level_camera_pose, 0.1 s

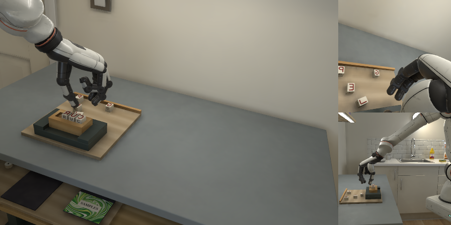R -192 434 785, 3 100 2, 82 -4 57, 32, tips 21 40 176, 34 92 178, 9 93 178, -14 57 94, -30 55 85. Camera 539, 5 50 87, 99 -10 0
R452608446503600502582496557032t500500500i500500500m500500500r500500500l500500500

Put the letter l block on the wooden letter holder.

R450610448503600502586496550032t500499501
